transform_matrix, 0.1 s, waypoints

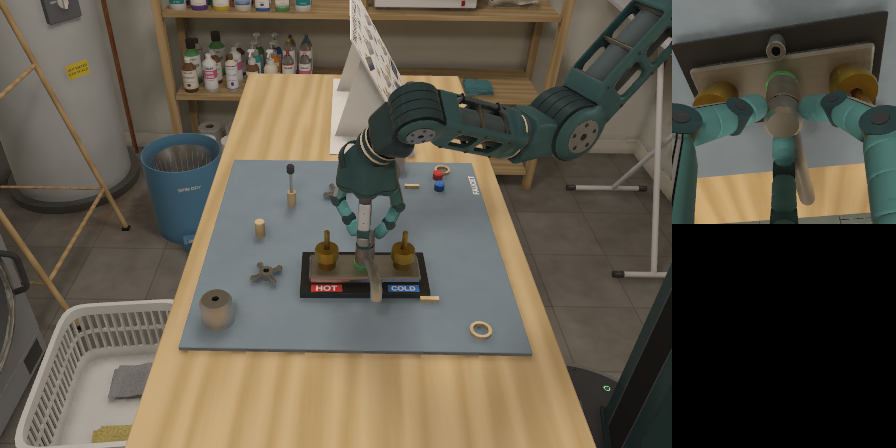R 524 259 100, -1 0 -100, -92 40 0, 27, tips 0 -23 151, 19 11 151, -18 10 152. Base. Camera 390 1001 680, 19 -78 -60, -97 -25 1
matrix: -0.403 -0.915 -0.007 0.524 -0.915 0.403 -0.003 0.259 0.005 0.005 -1.000 0.100; gripper: 0.027; thumb: 0.000 -0.023 0.151; index: 0.019 0.011 0.151; middle: -0.018 0.010 0.152
base: 0.000 0.000 0.000

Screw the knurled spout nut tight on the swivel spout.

matrix: 0.057 -0.998 -0.005 0.524 -0.998 -0.057 -0.006 0.259 0.005 0.005 -1.000 0.100; gripper: 0.024; thumb: 0.000 -0.022 0.151; index: 0.018 0.010 0.151; middle: -0.018 0.010 0.151
